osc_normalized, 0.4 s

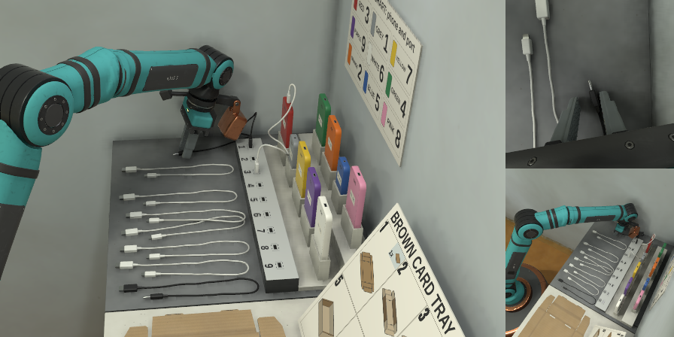R 839 253 19, -26 12 -96, 44 90 0, 29. Base. Camera -72 -940 976, 57 60 -56, 74 -67 3

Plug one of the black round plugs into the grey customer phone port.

[-0.001, 0.005, -0.006, -0.004, 0.004, 0.001, 1.00, 0.000, 0.000, 0.000]
